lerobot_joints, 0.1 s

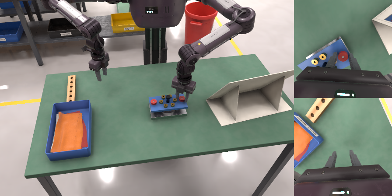R joints 105 80 -120 131 -77 -8 79, 322 -306 1020, 0 1 -100, -87 49 1, 42. L joints 84 31 -107 99 -71 -8 128, 435 111 947, -1 0 -100, 50 87 0, 39. Torso joints 863. Base. Camera 1329 -88 1872, -70 1 -72, 3 100 -1
{"right_j1.pos": 104.7, "right_j2.pos": 80.4, "right_j3.pos": -119.6, "right_j4.pos": 131.5, "right_j5.pos": -76.6, "right_j6.pos": -7.8, "right_j7.pos": 78.9, "right_grip.pos": 38, "left_j1.pos": 83.7, "left_j2.pos": 30.7, "left_j3.pos": -107.3, "left_j4.pos": 99.1, "left_j5.pos": -70.8, "left_j6.pos": -8.4, "left_j7.pos": 128.0, "left_grip.pos": 35, "t1.pos": 862.8, "forward.pos": 0.0, "left.pos": 0.0, "turn_left.pos": 0.0}

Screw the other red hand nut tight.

{"right_j1.pos": 104.7, "right_j2.pos": 80.4, "right_j3.pos": -119.6, "right_j4.pos": 131.5, "right_j5.pos": -76.6, "right_j6.pos": -7.8, "right_j7.pos": 78.9, "right_grip.pos": 38, "left_j1.pos": 83.8, "left_j2.pos": 30.7, "left_j3.pos": -107.3, "left_j4.pos": 99.1, "left_j5.pos": -70.8, "left_j6.pos": -8.4, "left_j7.pos": 127.9, "left_grip.pos": 0, "t1.pos": 862.8, "forward.pos": 0.0, "left.pos": 0.0, "turn_left.pos": 0.0}
